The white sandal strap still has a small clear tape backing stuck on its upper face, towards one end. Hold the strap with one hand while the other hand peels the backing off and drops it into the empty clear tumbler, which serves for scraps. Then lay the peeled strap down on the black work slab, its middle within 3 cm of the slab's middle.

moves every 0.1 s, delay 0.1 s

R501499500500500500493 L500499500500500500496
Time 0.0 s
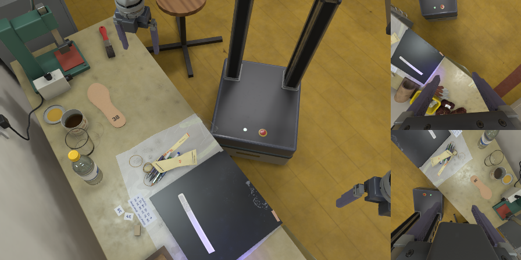C564 R459678404500600500402500521080e477615422 L589678289500600500598500479080e594615314

R501499497 L497499502500499500500
R503499491499501501487 L493499504500496501491
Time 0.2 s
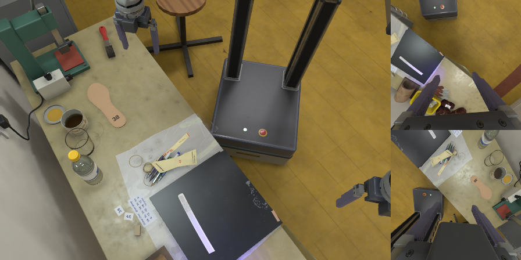C564 R459678404500600500402500521080e477615422 L589678289500600500598500479079e594615314

R505499479498504502500 L483499507501492502500
R509499466496506503491 L473499510502487504496
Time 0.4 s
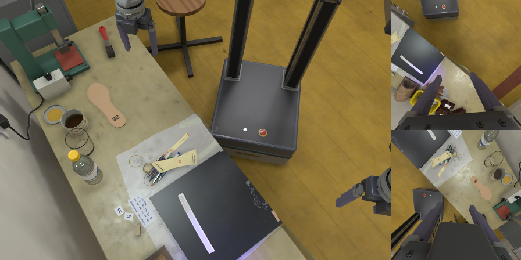C564 R460678402499600499402499522067e477615421 L587678290499600500598501482071e593615314

R511498457495507503500 L464499512503483505500
R512498453495507504494 L460498513504481505495
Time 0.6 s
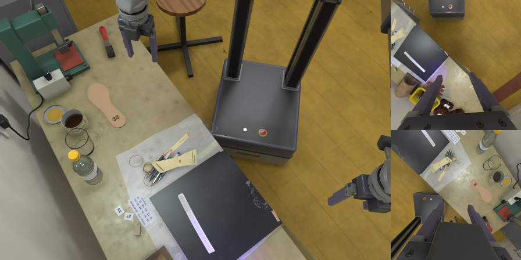C564 R461678395497600497404498526060e479615417 L581678292497600501600503491067e590615315

R512498452495507504500 L458498512504481505500
R512498452495507504493 L458498510504482505496
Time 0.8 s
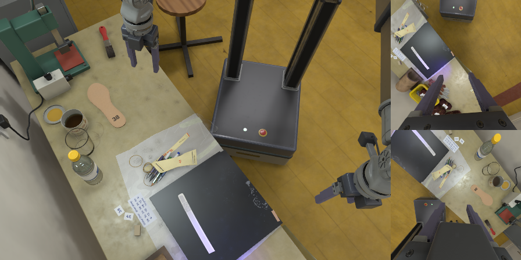C564 R463678386494600494405496531054e482615411 L573678295493600503600507505062e585615316

R512497452494508503500 L458497509504482505500
R512497453494508503493 L457497508505481505495
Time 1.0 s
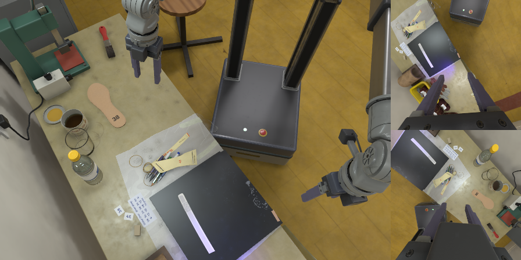C564 R466678376491599491407495536047e485615404 L565678296490599505598510517058e580615317

R512497453494507503500 L457497506505481504500
R513496452494507503493 L456497505506481504496
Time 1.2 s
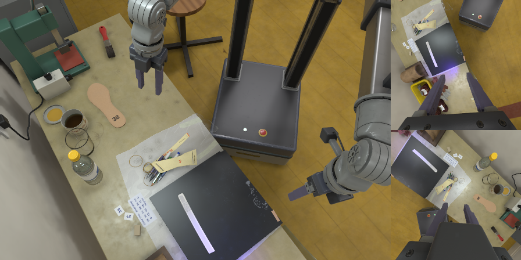C564 R468677367489599488409494541040e487615398 L556677298486599507595512530053e575615317

R512496453494507503500 L457496503506482504500
R512496453494507503494 L456496502506482504496
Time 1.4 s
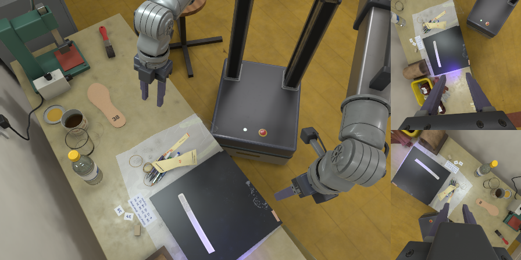C564 R470677358486598485411494545033e490615391 L548677299483598509590512542049e569615317

R512495453494507503500 L455496501506482504500
R513495452494507503500 L454495500507482504500
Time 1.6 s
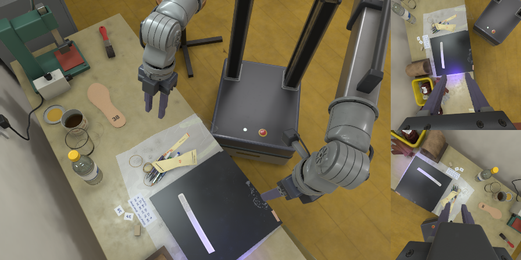C564 R472676348483597482413494550027e493615384 L539677299479597510584512553045e564615316

R512495452493507503500 L454495498507482504500
R512495454493507502500 L454495497507482503500
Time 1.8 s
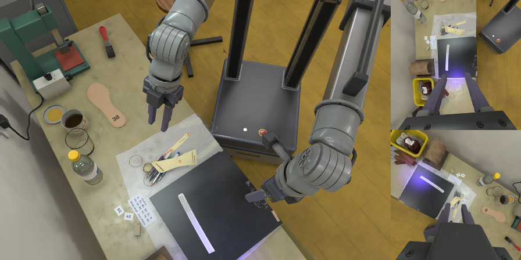C564 R474676339480596479416494554027e496615377 L530676299475596512577512563045e557615315

R512494454493507502500 L453495496507482503500
R512494453493507502500 L452494494508482503500
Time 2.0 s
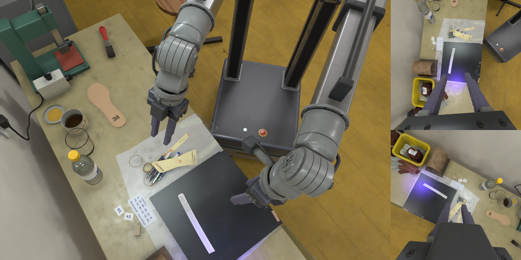C564 R477675330478595476419496558027e499615370 L521675298472595514568510573045e551615313

R512493453493507502500 L452494493508483503500
R512494454494507502500 L453494492508483503500
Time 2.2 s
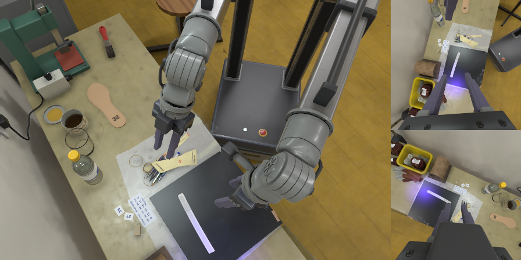C564 R479674320475593473422497562027e502615363 L512674297469594515559507581045e544615310

R510494462495505502500 L460494493507486502500
R507495474496503501500 L473495495505490502500
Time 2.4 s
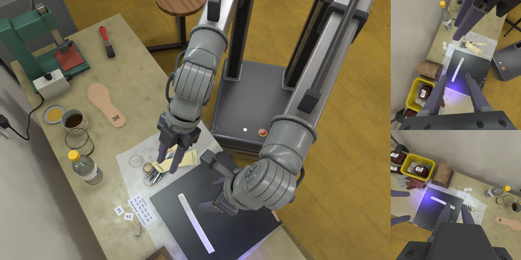C564 R481673311473592471425499566027e505615356 L502674295466592517549503587045e538615308

R505496487497502501500 L485496497503494501500
R503497495
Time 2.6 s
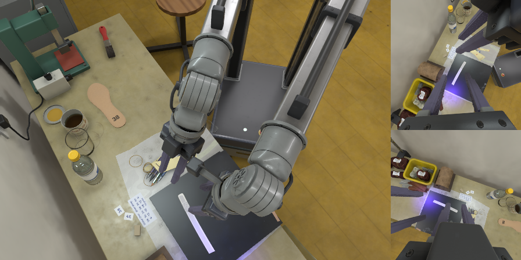C564 R482673307472591469426500567027e506615351 L498673294464592517544500590045e533615305

hold
hold
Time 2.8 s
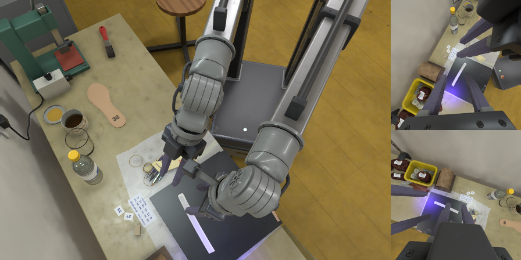C564 R482672306471590469427500568027e507615350 L497673294463591518543500590045e532615305

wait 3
R501498502
hold
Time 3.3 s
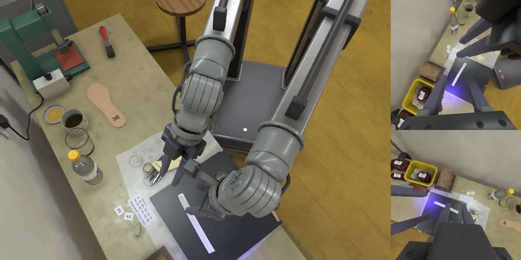C564 R482672306471590469427500568027e507615350 L497673294463591518543500590045e532615305

R501498502
hold
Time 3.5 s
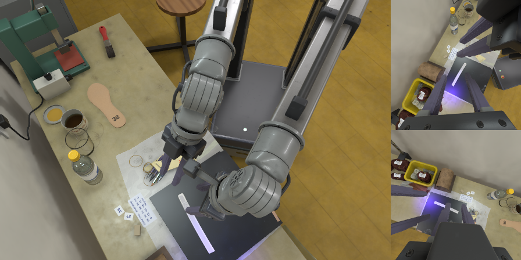C564 R482672306471590469427500568027e507615350 L497673294463591518543500590045e532615305

hold
R500499501
R500501501 L500500501
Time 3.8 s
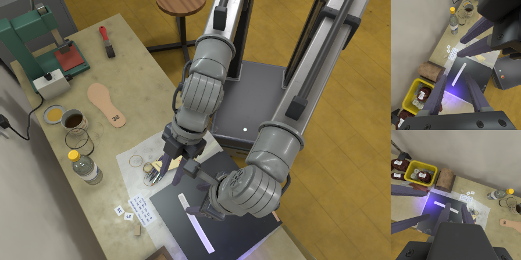C564 R482672306471590469427500568027e507615350 L497673294463591518543500590045e532615305

R500504501e499505500 L500504501e500505500
R501508501e500510501 L501508501e500510500
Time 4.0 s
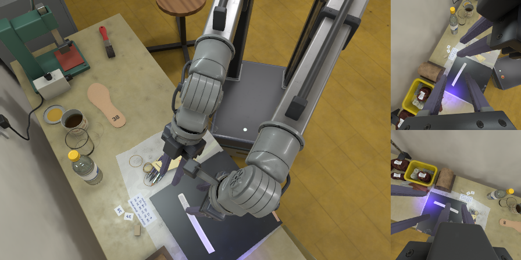C564 R482673306471590469427500568027e507616350 L497673294463591518543500590045e532616305

R501512501e500514501 L501513501e500514500
R501517501e500518500 L501517501e500518500
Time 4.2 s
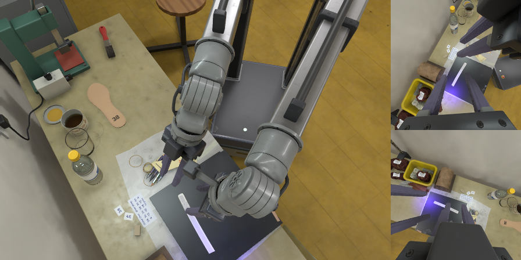C564 R482675306471590469427500568027e507617350 L497675294463591518543500590045e532617305

R501521501e500522500 L501521501e500522500
R501524501e499524499 L501524501e499524500
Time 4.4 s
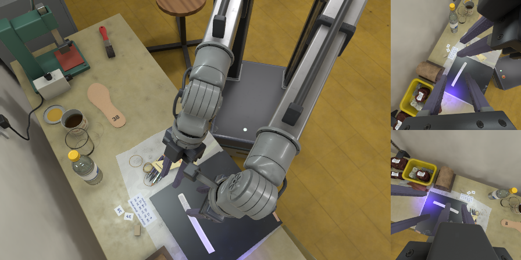C564 R482678306471590469427500568027e507620350 L497679294463591517543500590045e532620305

R501527501e498525498 L501527501e498525501
R501530501e497525497 L500530501e496525502
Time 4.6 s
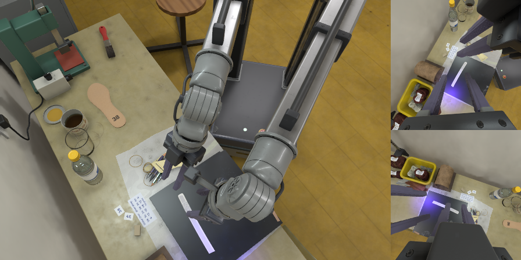C564 R482683306471591469427500568027e507625350 L497684294464591517543500590045e532625305

R500530501e497525497 L500529501e497525501
R500529501e498525498 L500529501e498525501
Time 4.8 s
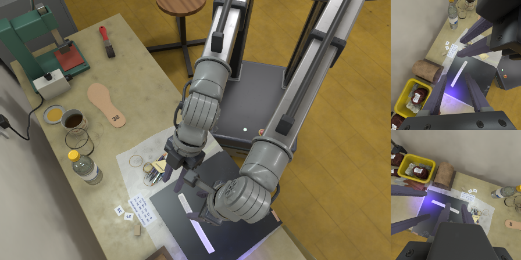C564 R482689306472591470427500568027e507630350 L496689294465592517543500590045e532630305

R500527501e499525500 L501527501e500525500
R501528501e499525499 L501528501e500525500
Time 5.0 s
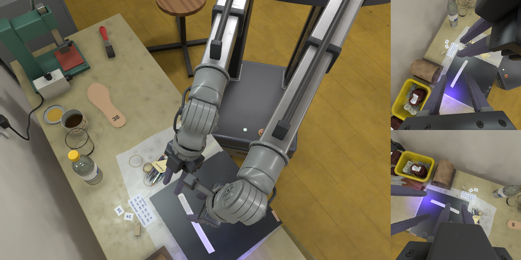C564 R482694306472591470427500568027e506635349 L496695294465592517543500590045e531635305

R501528501e500525499 L501528501e500525500
R501528501e500525499 L501528500e500525500
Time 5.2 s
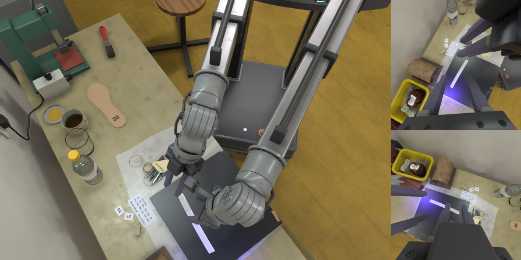C564 R482699306472591470427500568027e506640350 L497699294465592517543500590045e531640305

R501528500e500525500 L501528500e500525500
R501528500e499525499 L501528501e500525500
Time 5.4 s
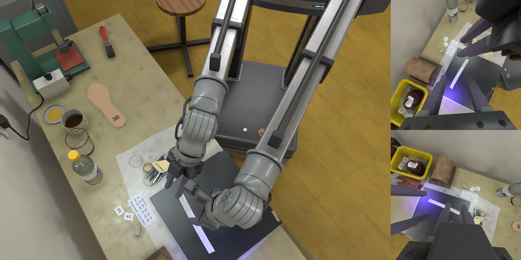C564 R482704306472591470427500568027e506645350 L496704294465592517543500590045e531645305

R501528501e499525499 L501528501e500525500
R500529501e499525500 L501529501e499525501
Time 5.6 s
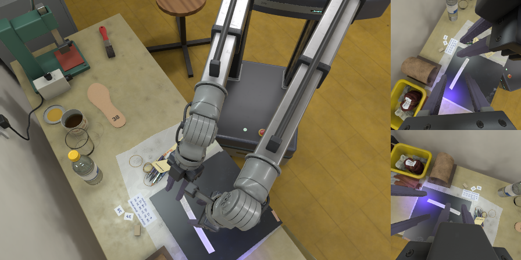C564 R482709306472591470427500568027e507650349 L497709294465592517543500590045e531650305

R500529501e499525499 L501529501e499525500
R500529501e499525499 L500529501e499525500
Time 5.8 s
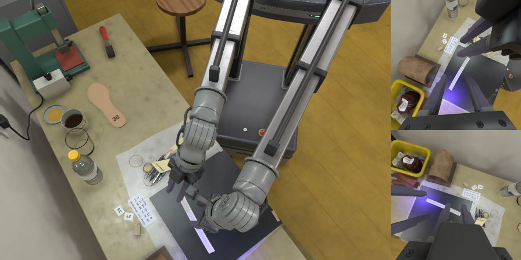C564 R482714306472591470427500568027e507655349 L497714294465592517543500590045e531655305

R501527501e500525501 L500527501e500525500
R501527501e500525500 L501527501e500525500
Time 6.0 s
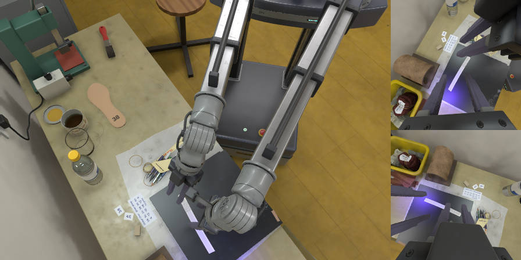C564 R482719306472591470427500568027e506660349 L497719294465592517543500590045e531660305

R501527501e500525500 L501527500e501525500
R501528501e499525499 L501528500e500525500
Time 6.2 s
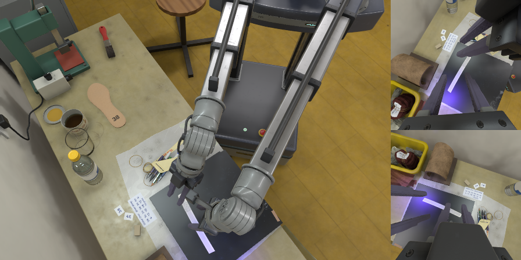C564 R482724306472591470427500568027e507665350 L497724294465592517543500590045e531665305

R501529501e499525499 L500529501e499525500
R501528500e499525499 L501528501e499525501
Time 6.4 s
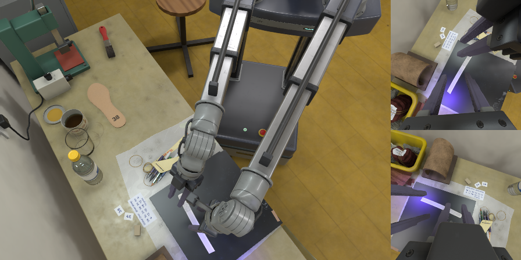C564 R482729306472591470427500568027e507670350 L497729294465592517543500590045e531670305

R500529500e499525499 L501529501e499525501
R500528501e499525500 L501528500e500525500
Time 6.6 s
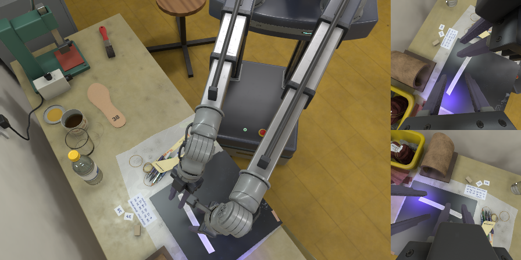C564 R482734306472591470427500568027e507675349 L497734294465592517543500590045e531675305

R500527501e499525500 L500527501e500525500
R501528501e500525500 L500528501e499525500
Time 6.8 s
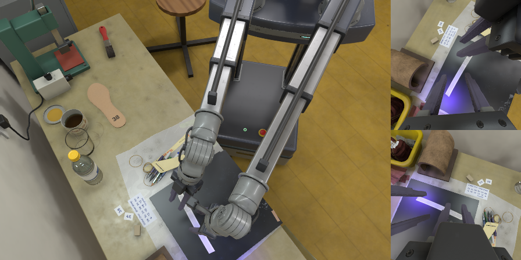C564 R482739306472591470427500568027e506680349 L497739294465592517543500590045e531680305

R501528500e499525499 L501528501e499525500
R501528501e500525500 L501528501e500525500
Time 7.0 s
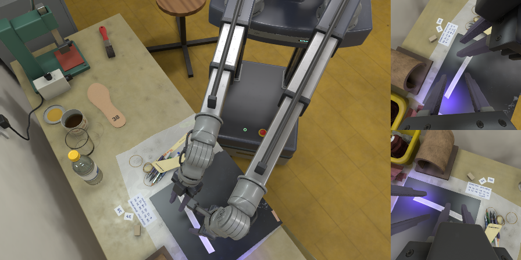C564 R482744306472591470427500568027e506685350 L497744294465592517543500590045e531685305

R501528501e499525500 L501528501e500525500
R501527501e500525500 L500527500e500525500
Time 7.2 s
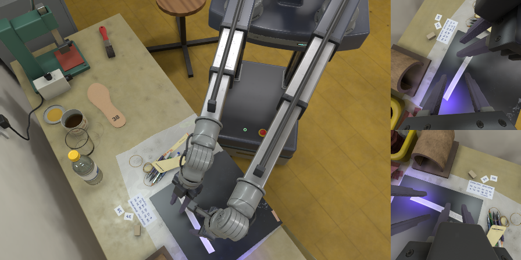C564 R482749306472591470427500568027e507690349 L497749294465592517543500590045e531690305

R500525500e500525501 L500525500e501525499
R500521501e502524503 L501521500e503524498
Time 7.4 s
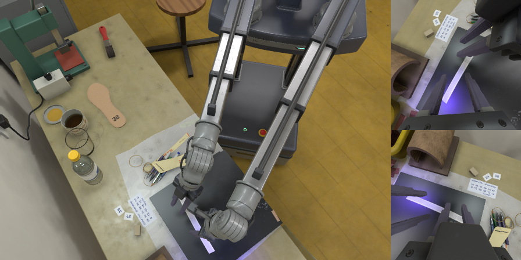C564 R482754306472591470427500568027e507695350 L497754294465592517543500590045e531695305

R500516501e501519502 L501516501e503519499
R501510501e501513501 L501510501e501513500
